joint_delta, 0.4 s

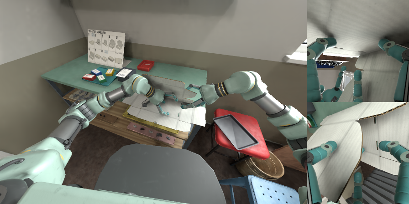R joints 60 49 -49 110 -109 82 -4, 500 -123 100, 17 70 -69, -79 -32 -52, 89, tips 0 -52 146, 45 27 146, -45 26 146. L joints 61 27 -61 103 -127 77 89, 523 -34 36, 18 -67 -72, 73 58 -36, 90, tips 0 52 147, 47 -26 147, -45 -26 146. Torso joints 254. Base. Head 7 46. Camera 102 9 491, 69 8 -72, 12 -99 0

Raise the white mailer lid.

R479451565384554488707499t500500501i500500500m500500500 L488499497495497494501471t500491499i486506499m511507499 B500500500
